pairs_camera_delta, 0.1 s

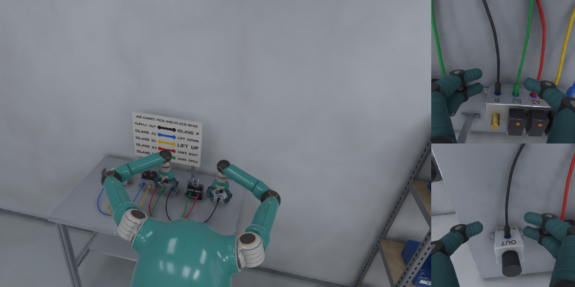R 16 311 1715, -11 82 56, -96 -23 15, 56, tips 0 -37 136, 12 36 137, -12 36 138. L -284 261 1757, -7 82 56, -98 -16 11, 57, tips 0 38 136, 12 -37 138, -12 -36 138. Base. Camera 1258, 8 -85 -52

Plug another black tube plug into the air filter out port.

R: position x=+11 y=+3 z=-50 rotation rx=+5.6 ry=+6.4 rz=+7.4 grip=+3 thumb thumb_x=+0 thumb_y=-1 thumb_z=+1 index index_x=+0 index_y=+2 index_z=+1 middle middle_x=+0 middle_y=+1 middle_z=+1 | L: position x=-24 y=-3 z=-46 rotation rx=+6.2 ry=-6.3 rz=-5.4 grip=+2 thumb thumb_x=+0 thumb_y=+1 thumb_z=+1 index index_x=+0 index_y=-1 index_z=+1 middle middle_x=+0 middle_y=-1 middle_z=+1 | base forward=+0 left=+0 turn_left=+0.0
